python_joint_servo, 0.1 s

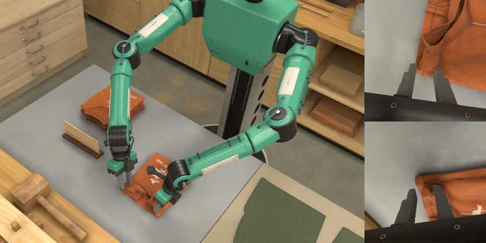R joints 74 12 -89 50 -94 60 -50, 780 -46 39, 16 26 -95, -99 7 -15, 28. L joints 83 18 -110 56 101 -52 -55, 780 119 41, 18 -22 -96, -98 -1 -18, 28. Torso joints 675. Base. Camera 1434 567 1304, -60 -36 -72, -58 81 8
right.servo_j([1.284, 0.212, -1.558, 0.879, -1.647, 1.054, -0.881])
right.gripper.move(0.028)
left.servo_j([1.445, 0.318, -1.911, 0.974, 1.763, -0.909, -0.967])
left.gripper.move(0.028)
torso.move(0.675)
base.move(0.000, 0.000, 0.000)

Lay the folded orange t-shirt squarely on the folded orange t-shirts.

right.servo_j([1.289, 0.204, -1.573, 0.871, -1.711, 0.971, -0.840])
left.servo_j([1.452, 0.311, -1.931, 0.966, 1.708, -0.820, -0.923])
